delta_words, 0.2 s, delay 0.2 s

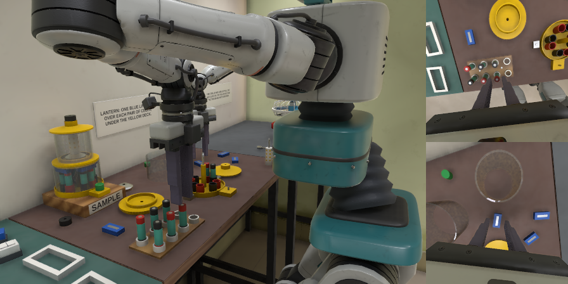R -58 323 1092, 0 100 0, 81 0 59, 42. L -74 278 626, 0 100 0, 49 0 87, 29. Base. Camera 367, -1 25 97, 100 2 0

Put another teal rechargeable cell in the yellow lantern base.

L left 1 down 31 tipaway 0 B500500500
